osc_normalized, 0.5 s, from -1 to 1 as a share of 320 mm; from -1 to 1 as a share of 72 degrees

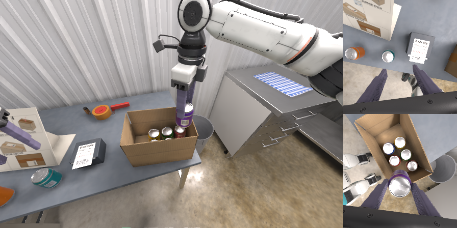R 453 -49 1080, 0 0 -100, 89 -45 0, 65. L 318 484 1016, 0 -1 -100, 58 -82 1, 72. Base. Head 0 46. Camera 151 0 1360, 70 0 -72, 0 -100 0

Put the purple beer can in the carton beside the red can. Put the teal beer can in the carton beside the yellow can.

[0.000, 0.000, 0.000, 0.000, 0.000, 0.000, 0.14, -0.052, 0.131, -0.332, -0.005, 0.001, 0.095, -0.12, 0.000, 0.000, 0.000, 0.000, 0.000]
